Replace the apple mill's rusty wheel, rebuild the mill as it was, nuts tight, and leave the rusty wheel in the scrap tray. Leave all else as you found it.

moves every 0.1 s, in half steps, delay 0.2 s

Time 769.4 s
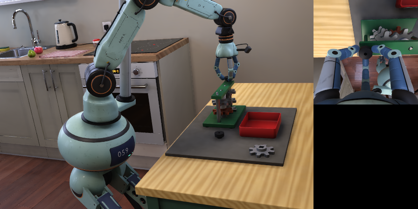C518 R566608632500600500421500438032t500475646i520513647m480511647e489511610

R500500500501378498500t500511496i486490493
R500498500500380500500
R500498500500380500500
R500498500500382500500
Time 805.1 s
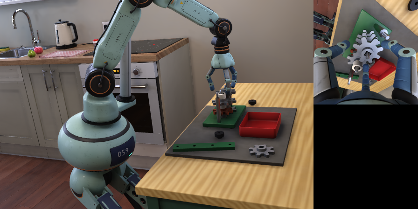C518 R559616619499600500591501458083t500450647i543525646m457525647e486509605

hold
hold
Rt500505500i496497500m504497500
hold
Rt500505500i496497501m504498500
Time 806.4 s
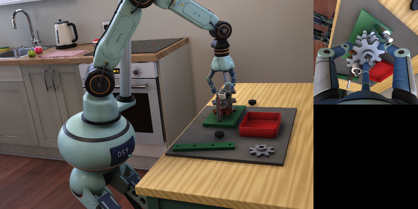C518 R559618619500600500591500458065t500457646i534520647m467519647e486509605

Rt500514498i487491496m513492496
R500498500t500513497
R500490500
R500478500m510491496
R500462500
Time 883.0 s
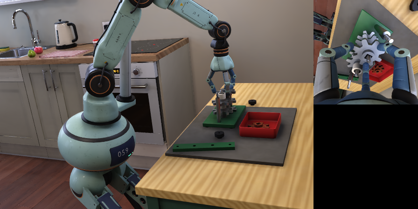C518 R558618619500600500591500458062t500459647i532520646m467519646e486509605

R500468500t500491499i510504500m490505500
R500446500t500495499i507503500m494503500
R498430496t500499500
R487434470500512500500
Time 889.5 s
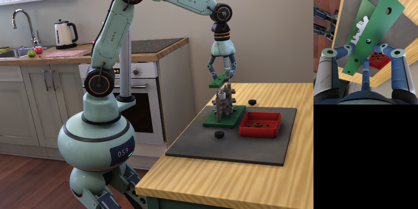C518 R559602610499600499590500457047t500464647i525515646m476515646e479505602

hold
hold
R500502500
R502506501
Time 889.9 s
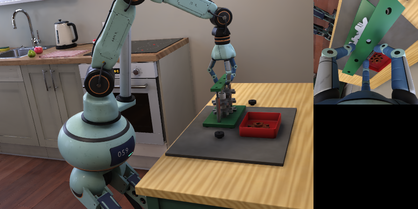C518 R559605610500600500591500459047t500464647i525515646m476515646e480506602

R502508501
R500508500
R498508499
R500506500
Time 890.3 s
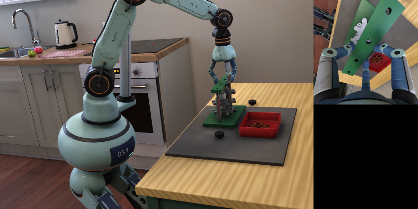C518 R559606610500600500591500459047t500464647i525515646m476515646e481506602

hold
hold
hold
R498508499
R498520499
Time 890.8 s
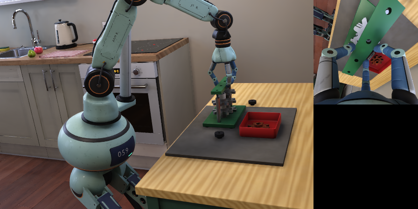C518 R559608610500600500591500459047t500464647i525515646m476515646e481507602

R500524500
R502518501
R500510500
hold
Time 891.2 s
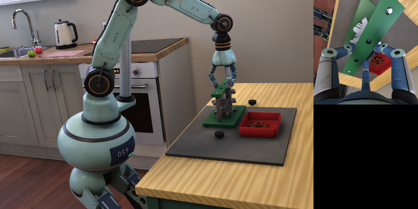C518 R559611610500600500591500459047t500464647i525515646m476515646e483507602

hold
hold
R500502500500502500500t500508498i499496499m501496499
Rt500499500i499500500m501500500
R500500500500502500500t500498500i502501500m498501500
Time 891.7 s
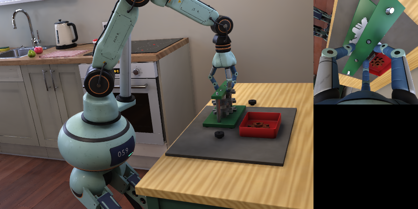C518 R559612610500600500591500459047t500464647i525515646m476515646e483508602

R500496500t500496500i504502500m496501500
R500482500500498500500t500491499i512506500m487506500
R498464496500494500500t500491500i512506501m487506501
R490452472500484500500t500497500i508504501m491505501
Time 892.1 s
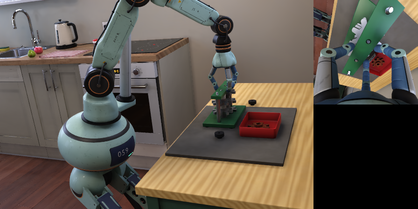C518 R559612610500600500590500457051t500461647i526516646m474516646e483508602

R480448443500472500500t500502500
R472464419500458500500m499500500
R466480403500448500500
R464492395499446502500
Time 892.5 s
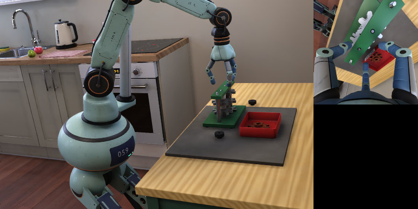C518 R557603604500600500595500469072t500455647i537522647m463522647e477505600

R464498395499446502500
R465506397499446502500
R467516401498448499500
R473542422498458499500
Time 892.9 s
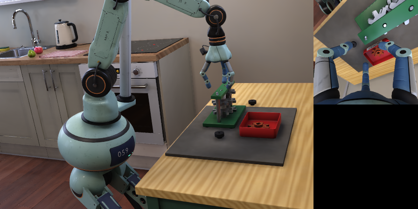C518 R549600582500600501600500508071t500456647i537522647m462521647e471502595

R480572446497470501500
R492588473499484502500
R498590489
R499576497
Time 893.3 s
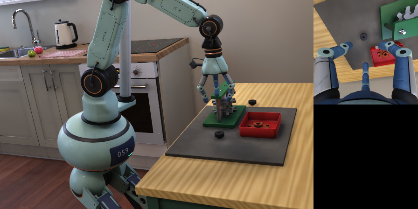C518 R543609565500600500592500538071t500456647i537522647m462521647e471503590

R497564501
R500556500498500499500
R500550500
R500536500
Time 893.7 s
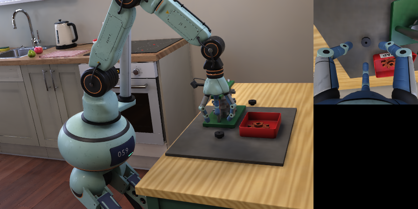C518 R542626564500600501591500541071t500456647i537522647m462521647e479508586

R500522500
R500512500
hold
hold
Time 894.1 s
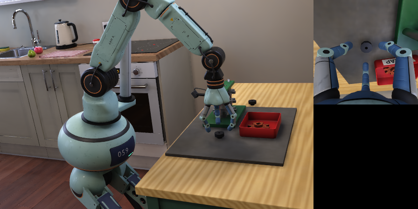C518 R542634564500600500591500541071t500456647i537522647m462521647e483511585

hold
R501506503t500505500i496497500m505498500
R501516503
R501524503t500505500i496497500m505498500
R500528500t500505500i495497500m504497500
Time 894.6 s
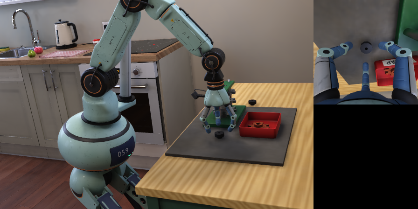C518 R543635564500600500591500541069t500457647i536521647m463521647e484512585

R500524500t500505500i495497500m504497500
R500516500t500505500i495497500m504497500
Rt500505500i495497500m505497500
Rt500505500i495497500m505497500
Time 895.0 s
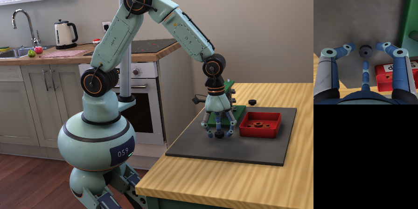C518 R543641564500600500591500541056t500464647i531518647m469518647e487514584

Rt500505500i495497500m505497500
Rt500505500i495497500m505497500
Rt500505500i495497500m505497500
Rt500505500i495497500m505497500
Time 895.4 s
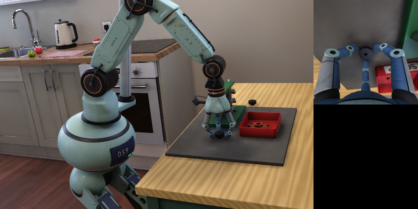C518 R543641564500600500591500541043t500471647i525514647m474515647e487514584

Rt500505500i495497500m505497500
Rt500501499i498499499m501499499
Rt500504498i493496497m506496497
Rt500509496i488493494m512493494
